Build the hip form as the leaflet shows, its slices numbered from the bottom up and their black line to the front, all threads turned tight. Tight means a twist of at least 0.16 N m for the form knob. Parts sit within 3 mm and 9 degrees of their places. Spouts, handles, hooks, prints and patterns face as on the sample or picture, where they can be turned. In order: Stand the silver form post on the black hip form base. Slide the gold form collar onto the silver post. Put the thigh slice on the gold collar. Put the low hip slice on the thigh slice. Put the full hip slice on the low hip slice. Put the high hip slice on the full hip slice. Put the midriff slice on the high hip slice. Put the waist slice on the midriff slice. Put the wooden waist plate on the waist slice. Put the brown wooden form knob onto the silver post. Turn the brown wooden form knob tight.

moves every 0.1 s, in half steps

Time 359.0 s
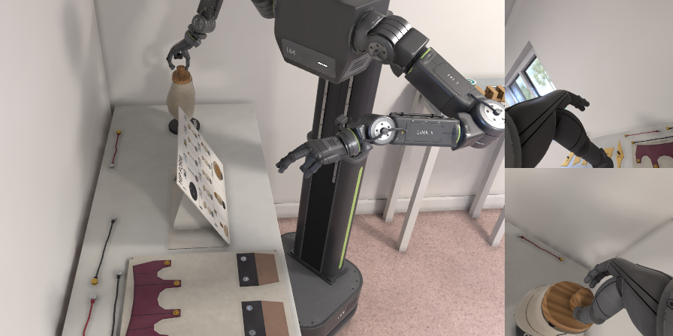C537 R438711688500600499400500506041t512513604i520566605m506566605r492534555l482532550e491599691 L530665467440579489567557547081t513510603i520411604m505411605r492467556l482467550e645651500

R511504509502388498500e688644560
R511508509502392498500e653664533
R509508505500384500500e584658508
R504504499498378500500e515624494
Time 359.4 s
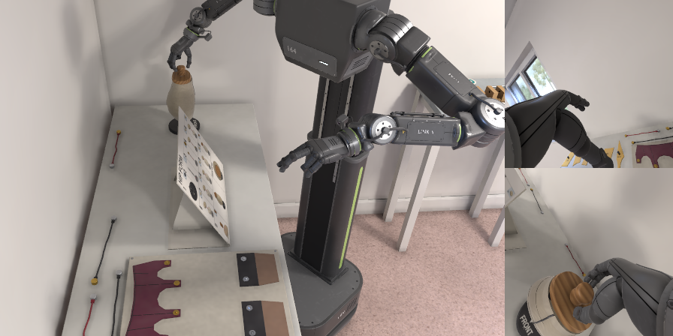C537 R440712689501600502417502444041t512513604i520566605m506566605r492534555l482532550e517623698 L531664468440579489567557547081t513510603i520411604m505411605r492467556l482467550e645650500

R500500496496378500500
R496496498496398500500
R496496498498434500500
hold
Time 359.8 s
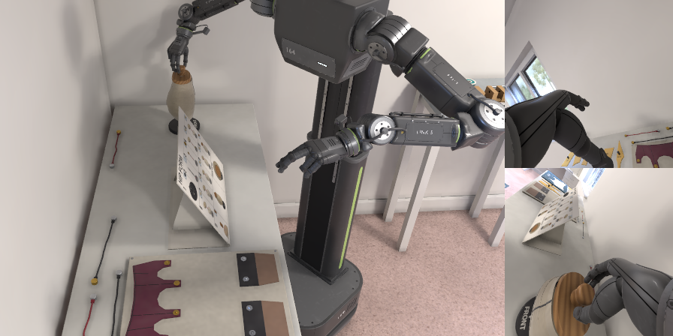C537 R440712689500600500457500409041t512513604i520566605m506566605r492534555l482532550e511634697 L530665467440579489567557547081t513510603i520411604m505411605r492467556l482467550e645651500

R502498500500490500500
hold
hold
hold
Rt500503500i500497500m500497500
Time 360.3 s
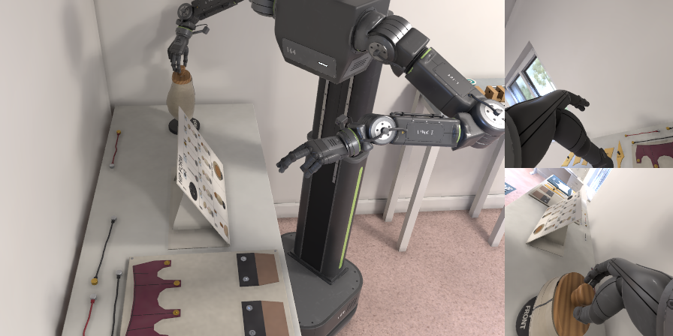C537 R440712689500600500460500409041t512513604i520566605m506566605r492534555l482532550e510634696 L530665467440579489567557547081t513510603i520411604m505411605r492467556l482467550e645651500

Rt500505500i500495500m500495500
Ri500495500
Rt500504500i500495500m500495500
Rt500504500i500495500m500495500
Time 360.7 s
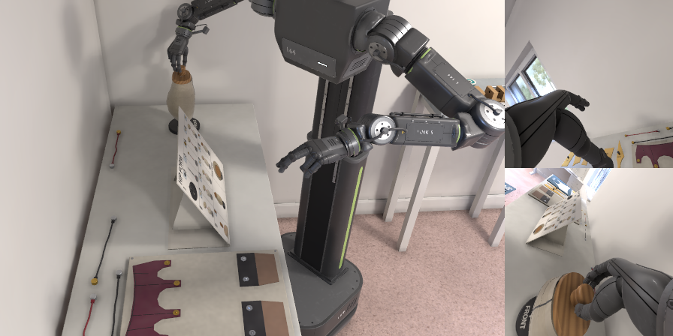C537 R440712689500600500459500409030t512517605i520560605m506560605r492534555l482532550e510634696 L530665467440579489567557547081t513510603i520411604m505411605r492467556l482467550e645651500

Rt500504500i500495500m499500500
Rt501505499i500498499m500498499
Rt501513497i499495499m500494498r500500498l500501498
Rt502519495i499492498m500491497l501500498
Rt501514497m500493498r500500497l501501498
R500498500500508500500t501515496i499491498m500491498l501501498
R500500500500538500500r500500498
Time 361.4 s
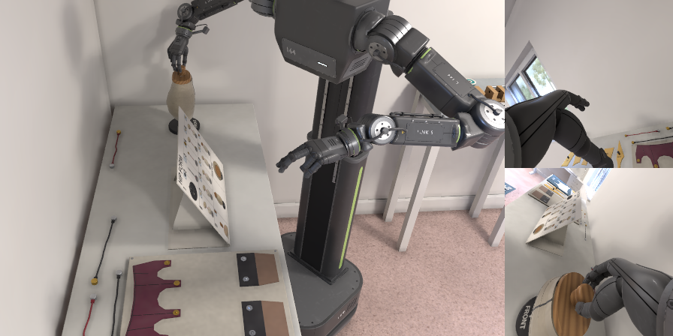C537 R440712689500600500459500409027t513520604i520559605m506560605r492534552l483533547e510634697 L530665467440579489567557547081t513510603i520411604m505411605r492467556l482467550e645651500

R500500500500572500500r500500498l500500498e552478506
R502500500500602500500t502516496m499491497r500500498l500500498
R502500500500620500500t502518495i498490498m499490497r500500498
R500498500500626502500t503521494i498489497m499489496r500500498l500500498
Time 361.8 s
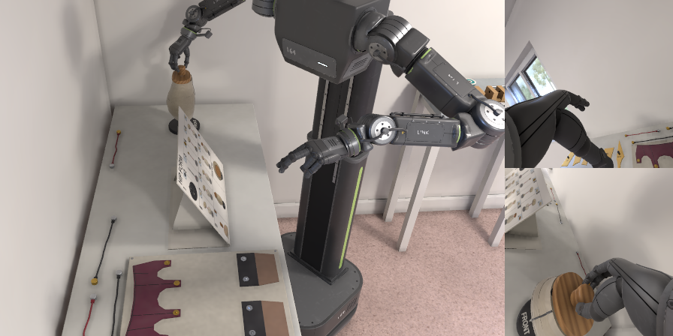C537 R440712689501600501421501439027t512520604i520559605m505559605r492534550l482534545e517627698 L531665467440579489567557547081t513510603i520411604m505411605r492467556l482467550e645651500

R499496496500624502500t503522493r500500498
R499496496498626504500r500501498l500501498e342342458
R502502496498628502500
R506506501500634500500
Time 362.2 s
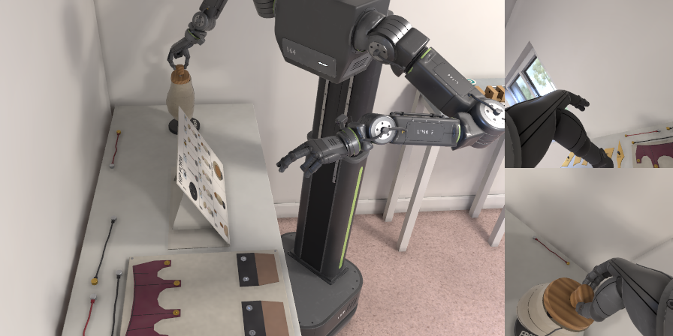C537 R438711689499600498400499507026t512520604i520558605m505559605r492534548l482535543e497602693 L530664467440579489567557547081t513510603i520411604m505411605r492467556l482467550e645651500

R510508503502634496500
R512506503502636496500r499501499
R512504501502634496500
R508502499500634496500
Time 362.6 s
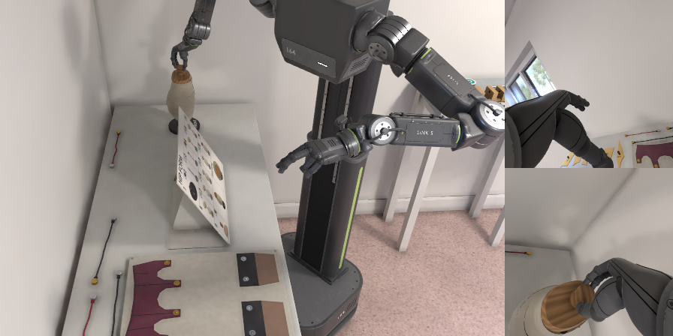C537 R439711689499600499433500575026t512520604i520558605m505559605r492535547l482535543e481599685 L530665467440579489567557547081t513510603i520411604m505411605r492467556l482467550e645651500

R506502499500634498500
R502502496500634498500
R502500496500634498500
R500500496498634500500
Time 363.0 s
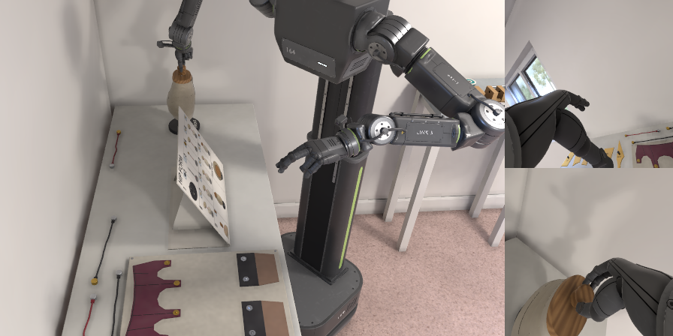C537 R440712690500600500504500600026t512520604i520558605m505559605r491535547l482535543e475604683 L530665467440579489567557547081t513510603i520411604m505411605r492467556l482467550e645651500

R500500496498634500500
R499500496498632502500
R499500496498630500500e470530480
R499500496498608500500
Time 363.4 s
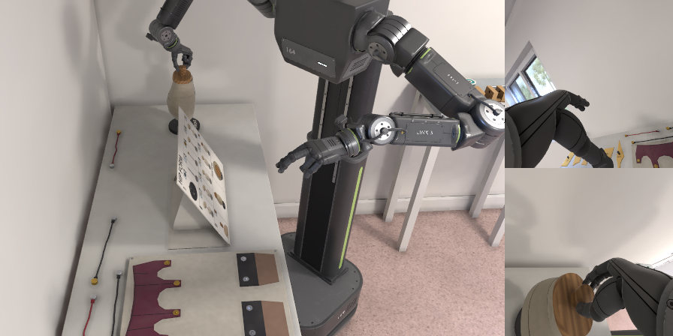C537 R440712689500600500572500569026t512520604i520558605m505559605r491535547l482535543e470611681 L530665467440579489567557547081t513510603i520411604m505411605r492467556l482467550e645651500

R498500498500584500500
R500498498500564502500e478502481
R502498500500556502500e469492472
R502500500500554500500e466490466
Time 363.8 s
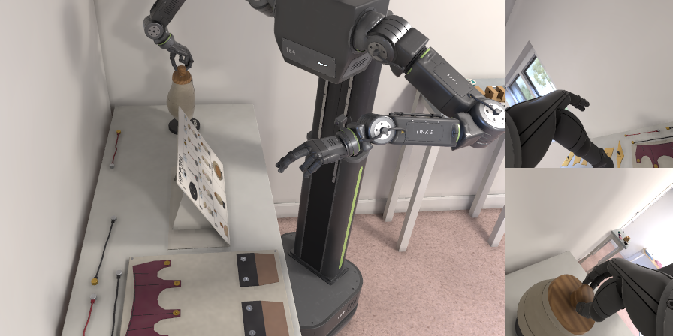C537 R440712689500600500595500532026t512520604i520558605m505559605r491535547l482535543e466612678 L530665467440579489567557547081t513510603i520411604m505411605r492467556l482467550e645651500

R500500500500562500500e463492459
R502500500500572500500e463500459
R502500500500568502500e466502464
R502500500500546502500
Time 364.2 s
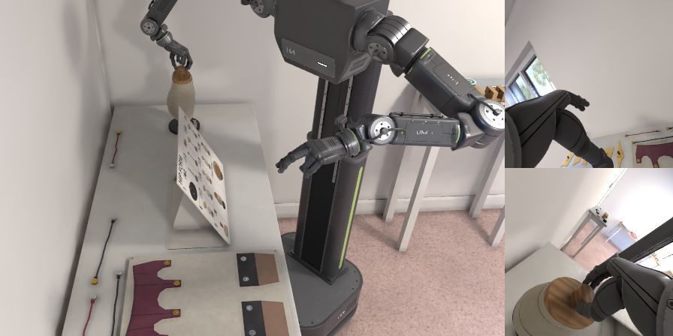C537 R440712689500600500600500494026t512520604i520558605m505559605r491535547l482535543e460611671 L530665467440579489567557547081t513510603i520411604m505411605r492467556l482467550e645651500

hold
R502500500
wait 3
Rt502514497i499493499m500493498
R504500502500498500500t501503500i500498500m500498500
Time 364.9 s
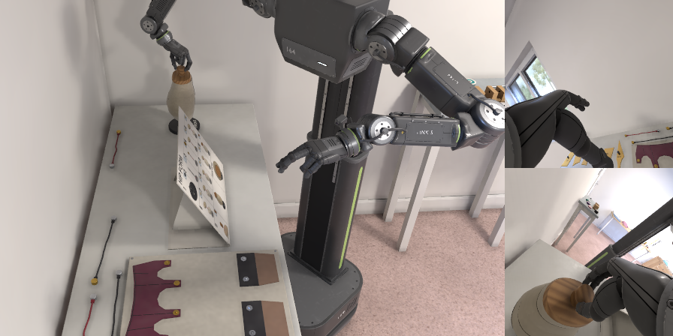C537 R440712689500600500599500485026t512520604i520558605m505559605r491535547l482535543e459612670 L530665467440579489567557547081t513510603i520411604m505411605r492467556l482467550e645650500

R504500502500496500500t500499500i500501500m500501500
R504500502500490500500t500499500i500502500m500502500
R502500500500464500500t500499500i500502500m500502500
R502500500500430500500t500498500i500503500m500503500
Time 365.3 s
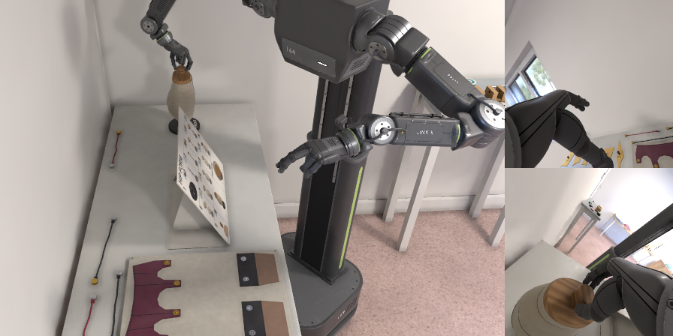C537 R440712689500600500600500492031t512517605i520560605m505561605r491535547l482535543e459611670 L530665467440579489567557547081t513510603i520411604m505411605r492467556l482467550e645650500

R502500500500400500500t500494500i500506500m500506500r500500501l500500501
R502500500500382500500i500505500m500506500r500499505l500499504
R502498498500372500500t501496500m500503500r500499504
R502496498500368500500t501499500l501498503e482446453
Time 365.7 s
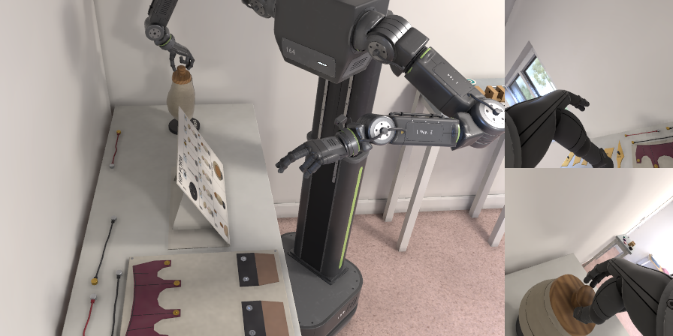C537 R440712690500600500586500551042t512512605i520566605m505567605r491534551l482534546e457605666 L530665467440579489567557547081t513510603i520411604m505411605r492467556l482467550e645651500

R500496498500368500500r500500502l501498503
R500498498500370500500
R502498498498384500500r500500502
R504498497498398498500r500500502l500500501e505478495
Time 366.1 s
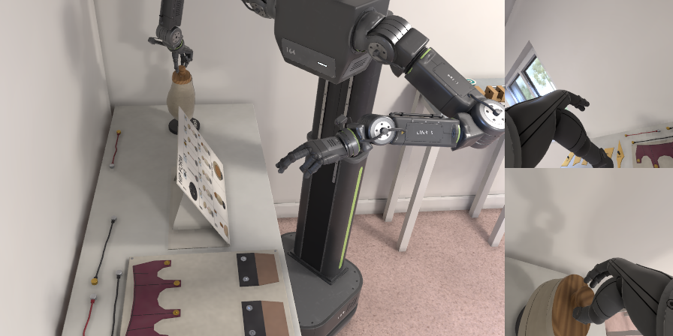C537 R439712690499600501536499593042t513512605i520566605m505567605r492534553l482532548e453597657 L530665467440579489567557547081t513510603i520411604m505411605r492467556l482467550e645651500

R506498499498408498500e534486547
R502500500498400500500r500500502e558492582
R500502500498386502500l500501501e567496589
R500502498500374502500
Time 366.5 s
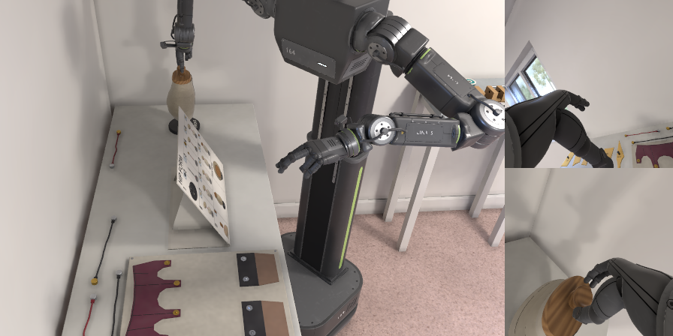C537 R440711690501600500472501596042t513512605i520566605m505566605r492534555l482532549e461595666 L530665467440579489567557547081t513510603i520411604m505411605r492467556l482467550e645651500

R500502496500368502500
R500500496500368502500
R500500496500368502500
R502500500500384502500
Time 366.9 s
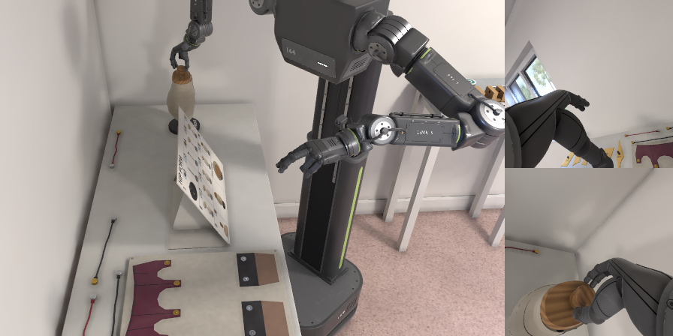C537 R439712689500600499414501551042t513512605i520566605m505566605r492534555l482533550e471595677 L530665467440579489567557547081t513510603i520411604m505411605r492467556l482467550e645651500

R506500503500400500500
R506498503500414500500
R504498502502428500500
R501498504502444500500
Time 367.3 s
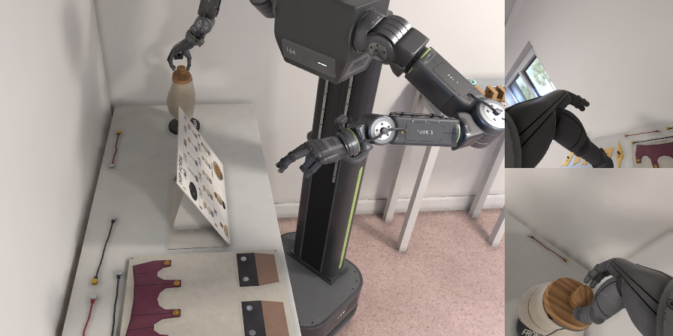C537 R439711689500600499400500499042t513512605i520566605m505566605r492534555l482533550e489598689 L530665467440579489567557547081t513510603i520411604m505411605r492467556l482467550e645651500

R501498504502456500500e685618568
R503502504502464500500e685646549
R506506499500468500500
R505506495498468500500
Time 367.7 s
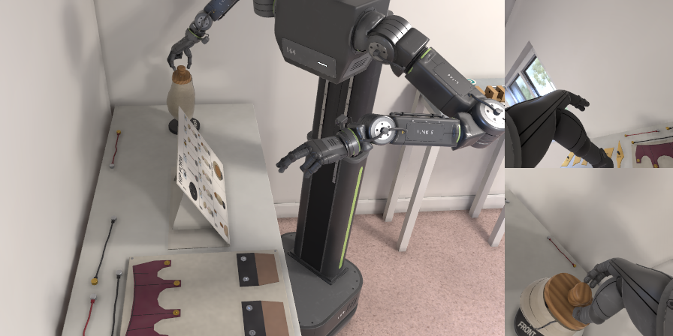C537 R440712690500600501403501476042t513512605i520566605m505566605r492534555l482533550e516618698 L531665467440579489567557547081t513510603i520411604m505411605r492467556l482467550e645651500

R501500494498468500500
R497498496498468500500
R498500498500456500500e511550493
R500500500500426500500e478538495
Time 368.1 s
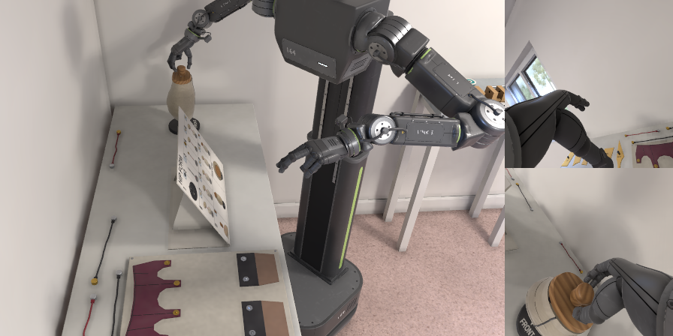C537 R440712689501600500409501458042t513512605i520566605m505566605r492534555l482533550e523630697 L530665467440579489567557547081t513510603i520411604m505411605r492467556l482467550e645651500

R500498500500398500500e450530496
R498498498498386502500
R496496498498400502500
R496496498498436502500
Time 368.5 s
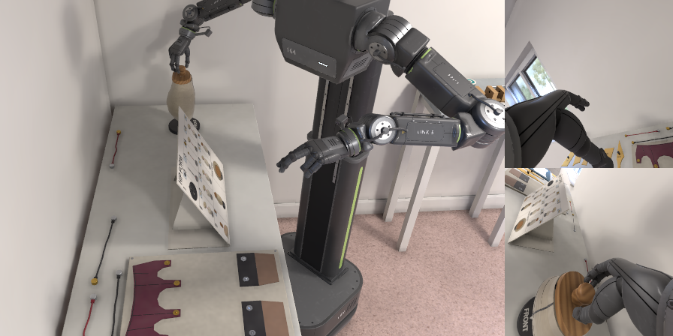C537 R440712689500600500447500415042t513512605i520566605m505566605r492534555l482533550e514635697 L530664467440579489567557547081t513510603i520411604m505411605r492467556l482467550e645651500

R498496498500468500500
R502498498
hold
hold
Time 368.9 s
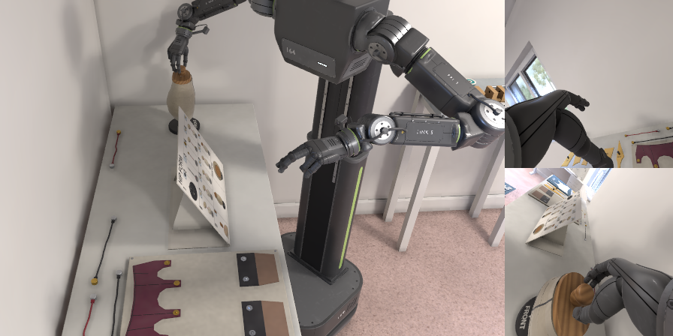C537 R440712689500600500460500409042t513512605i520566605m505566605r492534555l482533550e511635696 L530665467440579489567557547081t513510603i520411604m505411605r492467556l482467550e645651500

hold
Rt500504500i500496500m500497500
Rt500505500i500495500m500495500
Rt500505500i500495500
